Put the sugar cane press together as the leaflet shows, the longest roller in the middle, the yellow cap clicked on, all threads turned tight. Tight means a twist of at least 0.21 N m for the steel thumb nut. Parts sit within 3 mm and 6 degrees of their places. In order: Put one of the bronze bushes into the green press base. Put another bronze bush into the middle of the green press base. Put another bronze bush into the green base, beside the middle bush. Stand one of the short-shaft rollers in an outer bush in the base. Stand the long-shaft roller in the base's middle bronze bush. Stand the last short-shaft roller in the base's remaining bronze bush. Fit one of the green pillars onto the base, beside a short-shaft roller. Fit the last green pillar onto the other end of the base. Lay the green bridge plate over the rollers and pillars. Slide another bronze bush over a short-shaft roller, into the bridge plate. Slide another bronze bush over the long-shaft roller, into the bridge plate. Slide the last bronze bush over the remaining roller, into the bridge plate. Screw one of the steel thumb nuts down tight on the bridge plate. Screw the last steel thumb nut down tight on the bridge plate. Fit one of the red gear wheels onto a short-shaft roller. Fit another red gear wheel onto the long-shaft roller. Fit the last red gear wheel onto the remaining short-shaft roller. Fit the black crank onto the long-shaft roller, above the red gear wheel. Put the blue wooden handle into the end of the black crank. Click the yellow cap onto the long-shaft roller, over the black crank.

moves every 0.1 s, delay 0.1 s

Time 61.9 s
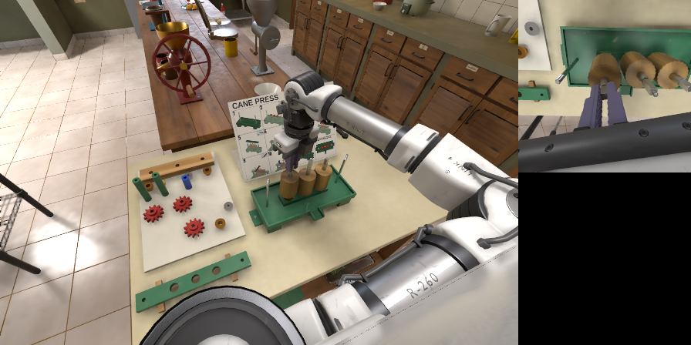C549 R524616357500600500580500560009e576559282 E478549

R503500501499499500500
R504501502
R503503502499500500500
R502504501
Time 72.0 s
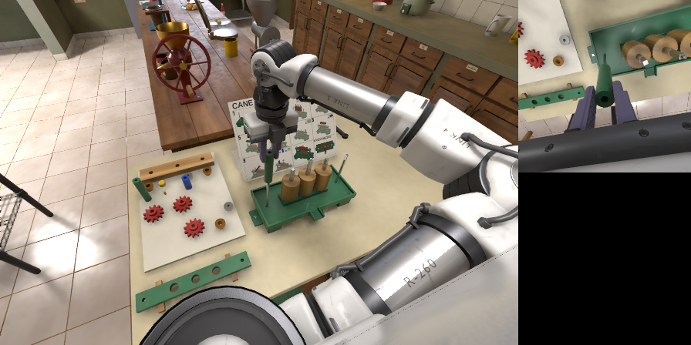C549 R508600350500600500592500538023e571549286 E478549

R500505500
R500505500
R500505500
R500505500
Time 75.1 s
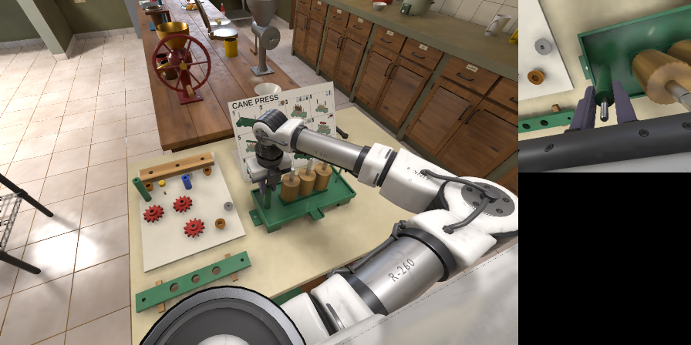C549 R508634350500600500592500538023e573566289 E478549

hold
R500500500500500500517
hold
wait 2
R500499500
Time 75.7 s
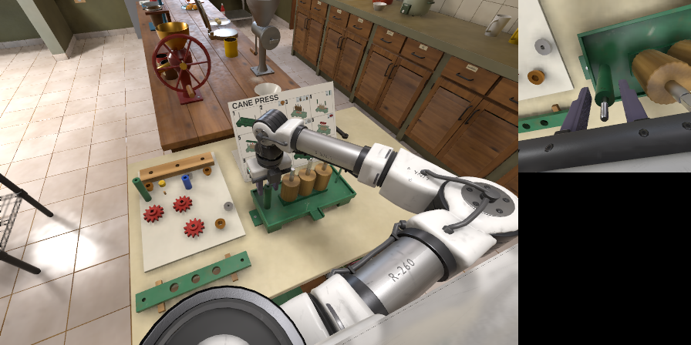C549 R508634350500600500592500538040e573566289 E478549

R500490500
R500477500
R499462500
R494455500
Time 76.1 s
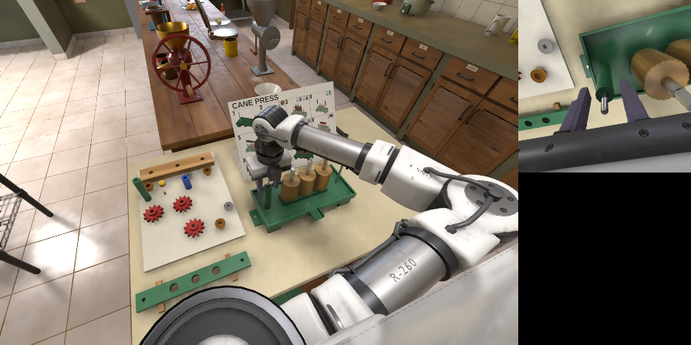C549 R508630350500600500592500538040e573564289 E478549

R477465503
R457481505
R445497507
R444505508
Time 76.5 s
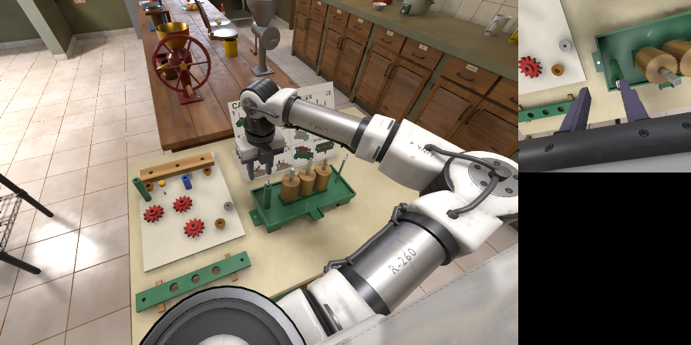C549 R499616352500600500592500538040e569556294 E478549

R445509508
R445509507
R444510507
R444510507e460507534
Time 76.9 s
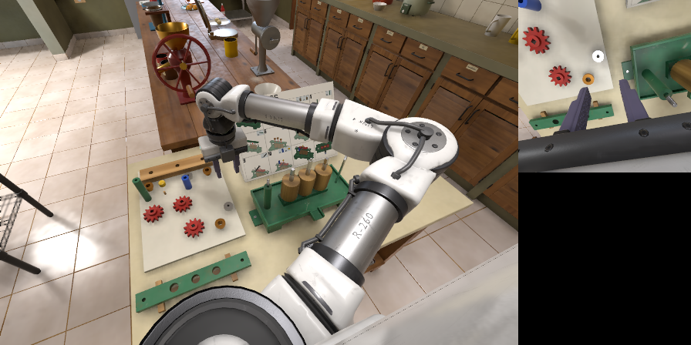C549 R476619355500600500592500538040e555556311 E478549

R445510507e457508532
R445510508e456509529
R444510508501500501500
R444510507
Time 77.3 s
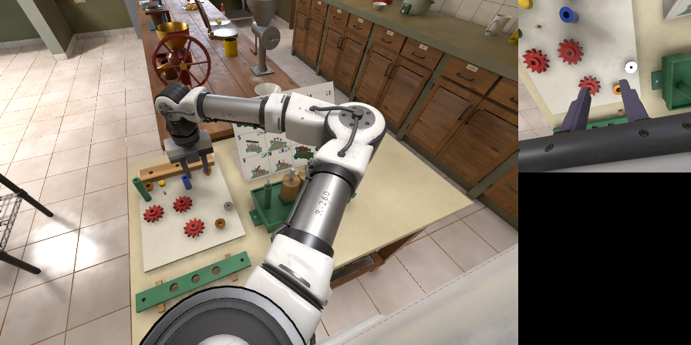C549 R454623358501600500592500538040e537559324 E478549

R444510507
R445510507
R445510508
R445510508500500501500
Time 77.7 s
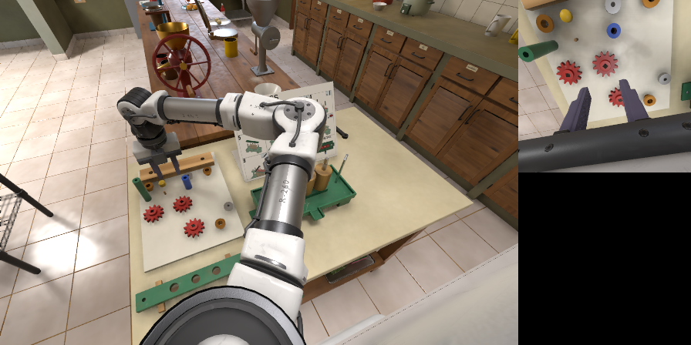C549 R431628361500600500592500538040e516562333 E478549

R446511507
R450511506
R460511505
R473510504
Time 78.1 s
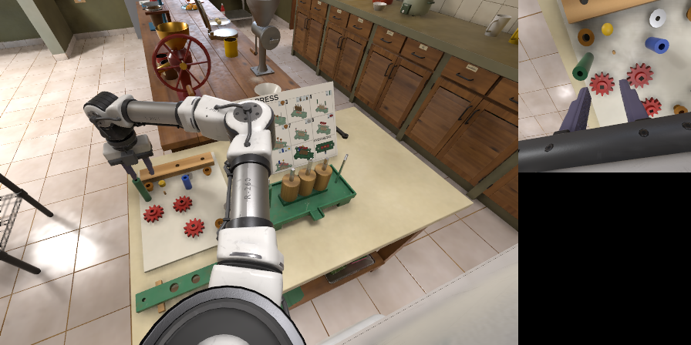C549 R409632364500600500592500538040e495565336 E478549

R487506503
R496502501
hold
hold
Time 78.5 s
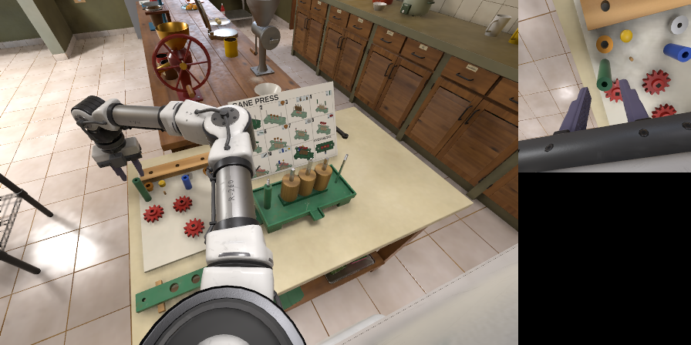C549 R402635365500600500592500538040e487567336 E478549

R500507500
R500514500
R500520500
R500520501
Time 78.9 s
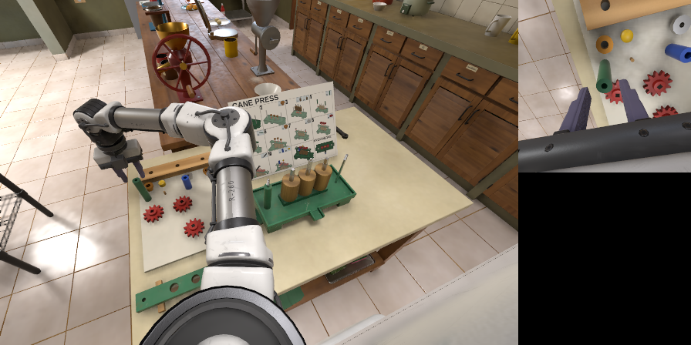C549 R402638365500600500592500538040e487569336 E478549

R500517500
R500512500
R500506500
hold
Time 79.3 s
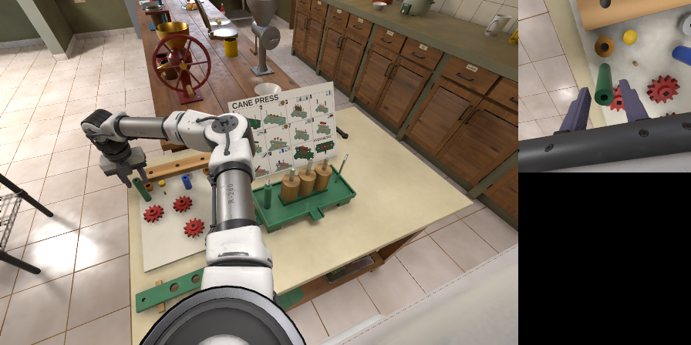C549 R402645365500600500592500538040e487572336 E478549

hold
R500500500
R500500500500500500460
hold
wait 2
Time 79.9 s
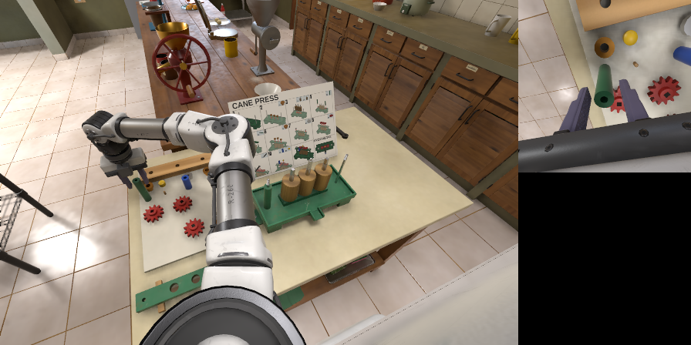C549 R402645365500600500592500538038e487572336 E478549

hold
hold
R500498500
R500488500
R503476500
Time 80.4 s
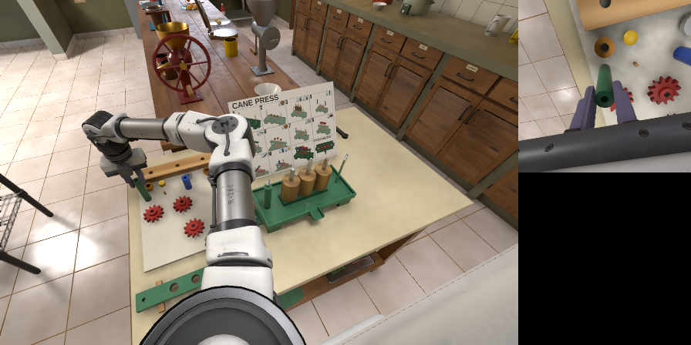C549 R402645365500600500592500538023e487572336 E478549

R517468501
R534467502
R546471503
R551474503
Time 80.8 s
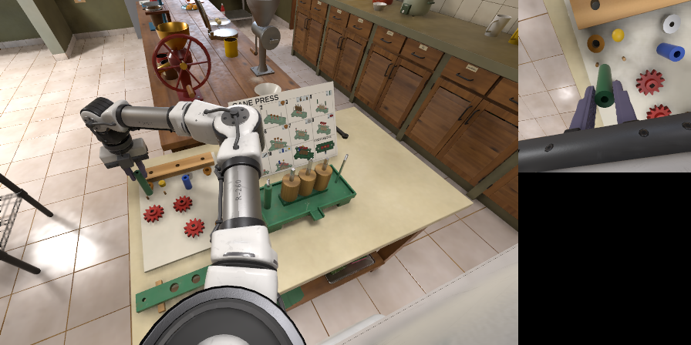C549 R409634365500600500592500538023e494566336 E478549

R553477503
R554478504
R553479504
R553479503e546492485
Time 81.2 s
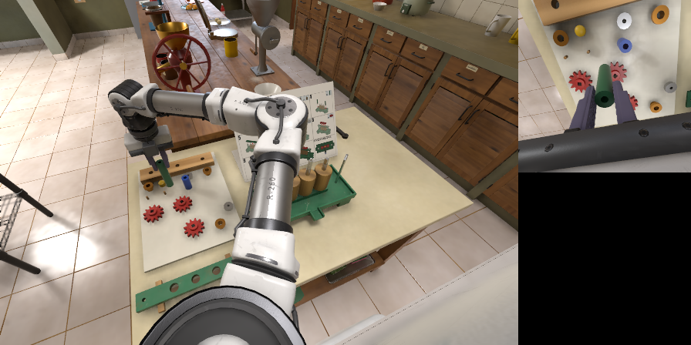C549 R430625367499600500592501538023e514560333 E478549

R553478503
R554479504
R554479504500500499500
R553478504
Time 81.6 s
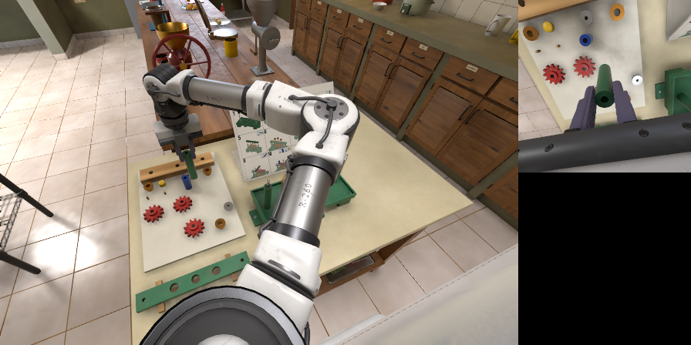C549 R451616368499600500592501538023e532557326 E478549

R553479503
R553480503
R554482504
R555482504
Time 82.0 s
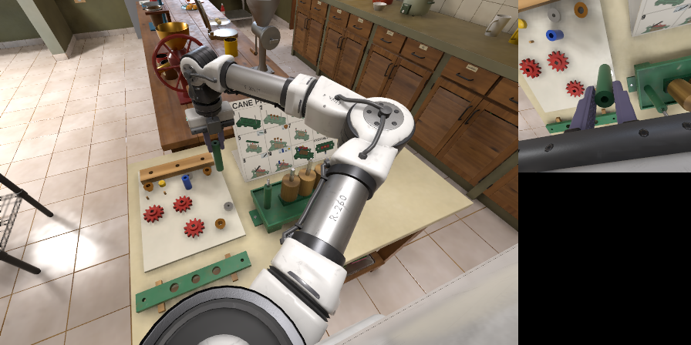C549 R473608369500600500592500538023e547553316 E478549

R556485504
R555487504
R556489504
R556490504
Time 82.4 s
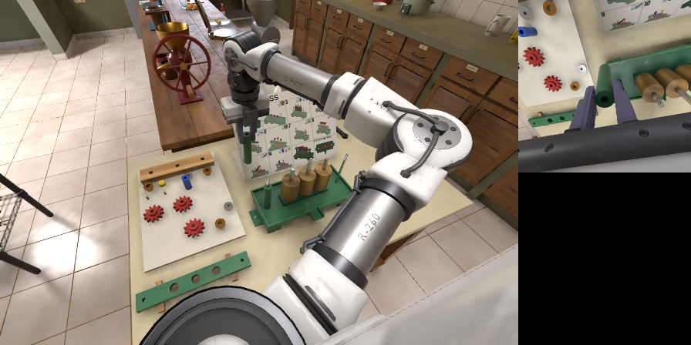C549 R496602371500600500592500538023e558551306 E478549

R557491504
R557492504
R557492504
R556492504
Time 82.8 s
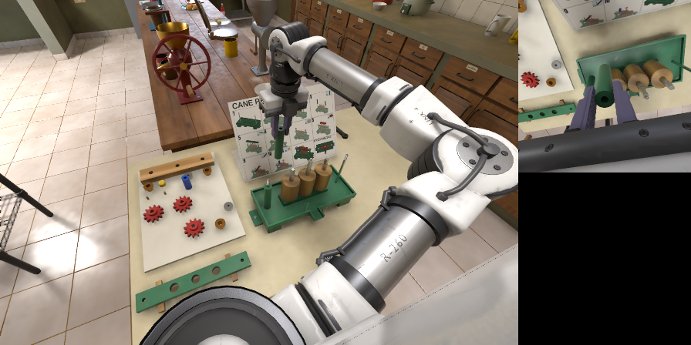C549 R519598372499600500592500538023e566551296 E478549

R556491504
R556491504
R557492504
R557494504
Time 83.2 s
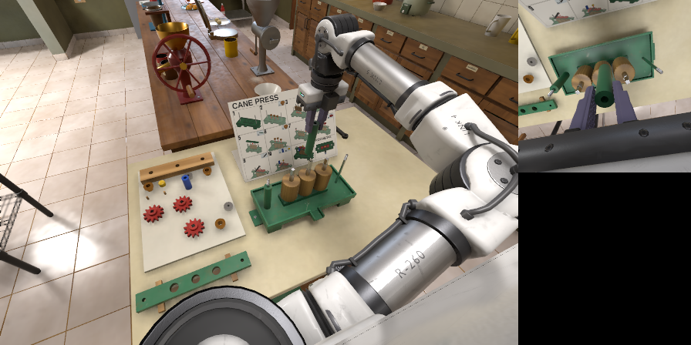C549 R542595374499600500592501538023e570552289 E478549

R555497504
R550502504
R537509503
R522513502
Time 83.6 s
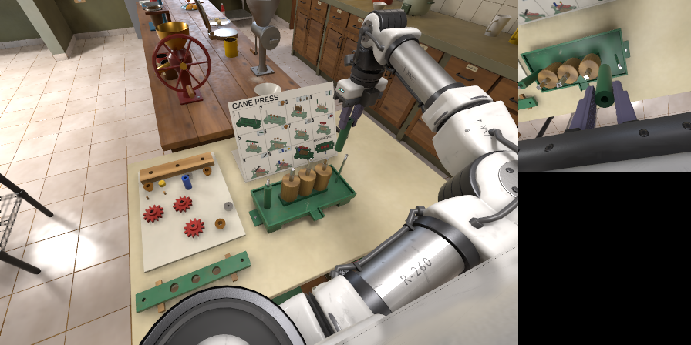C549 R565595375499600500592501538023e572553287 E478549

R509510501
R502504500
hold
hold
